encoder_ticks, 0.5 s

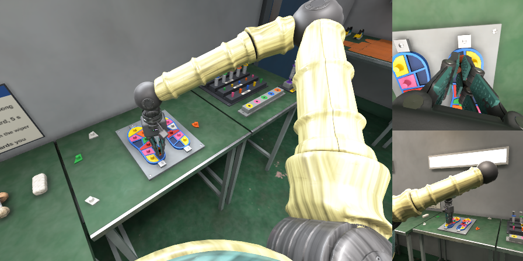R joints 121 47 51 123 -80 -67 -98, 611 -191 930, -1 0 -100, 26 97 0, 7. Torso joints 629. Base. Camera 120 -46 1482, 61 -39 -69, -54 -84 0
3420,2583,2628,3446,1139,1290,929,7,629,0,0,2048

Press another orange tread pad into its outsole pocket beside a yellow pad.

3406,2577,2617,3444,1122,1308,935,0,629,0,0,2048
